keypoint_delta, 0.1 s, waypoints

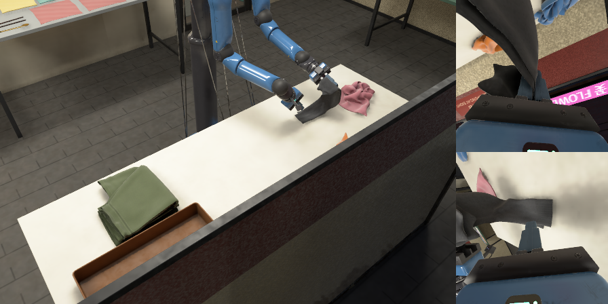R 352 1160 1530, 55 76 35, -64 65 -41, 0. L 504 1056 1558, 60 21 -77, 71 -58 40, 8. Base. Camera 1246, 0 69 72, 100 0 0

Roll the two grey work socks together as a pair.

R518538514504495504505496504 L499501500495504497506494504 B500500500
